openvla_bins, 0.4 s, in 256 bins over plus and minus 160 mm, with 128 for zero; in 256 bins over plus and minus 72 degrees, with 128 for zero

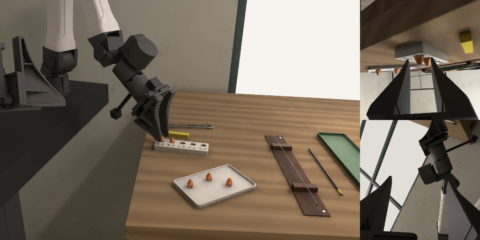R -223 -26 574, 64 -7 76, -76 5 65, 75. L -47 37 856, 63 78 -8, 52 -34 79, 29. Camera 403, 6 -92 -39

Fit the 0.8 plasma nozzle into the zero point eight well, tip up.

128 128 128 128 128 128 255 120 98 120 128 128 128 244
